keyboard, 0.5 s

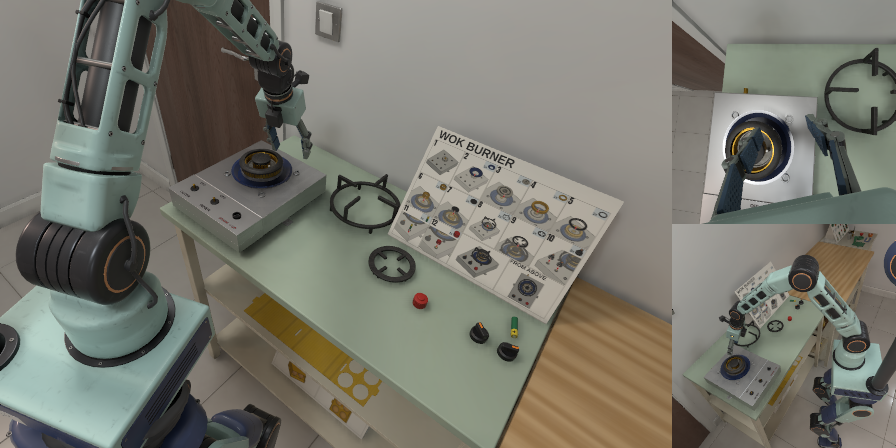R -76 573 904, 11 94 32, 94 0 -34, 76. Base. Camera 739, 5 68 73, 100 -7 0

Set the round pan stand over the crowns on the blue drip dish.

> d105 f19 s3 k1 e12 j1
